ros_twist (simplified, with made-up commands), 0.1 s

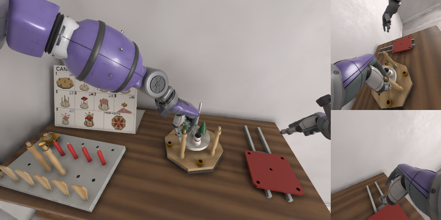R 598 -339 973, 44 39 -81, 66 -75 0, 22, tips 15 21 125, 15 73 126, 6 43 74, -10 40 66. L 538 5 960, -1 1 -100, -51 86 1, 7, tips 15 -31 124, 16 -60 125, 7 -45 63, -11 -43 56. Base. Head 9 36. Camera 177 13 1314, 80 12 -59, 15 -99 0

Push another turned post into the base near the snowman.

right_twist: {linear: {x: 0.000, y: 0.000, z: 0.000}, angular: {x: 0.00, y: 0.00, z: 0.00}}
right_gripper: {position: 0.022}
right_thumb: {thumb_x: 0.000, thumb_y: 0.000, thumb_z: 0.000}
right_index: {index_x: 0.000, index_y: 0.000, index_z: 0.000}
right_middle: {middle_x: 0.000, middle_y: 0.000, middle_z: 0.000}
right_ring: {ring_x: 0.000, ring_y: 0.000, ring_z: 0.000}
left_twist: {linear: {x: -0.003, y: -0.002, z: -0.014}, angular: {x: 0.00, y: 0.00, z: 0.00}}
left_gripper: {position: 0.000}
left_thumb: {thumb_x: 0.000, thumb_y: 0.000, thumb_z: 0.000}
left_index: {index_x: 0.000, index_y: 0.000, index_z: 0.000}
left_middle: {middle_x: 0.000, middle_y: 0.000, middle_z: 0.000}
left_ring: {ring_x: 0.000, ring_y: 0.000, ring_z: 0.000}
cmd_vel: {linear: {x: 0.000, y: 0.000}, angular: {z: 0.00}}
head: {pan: 0.00, tilt: 0.00}
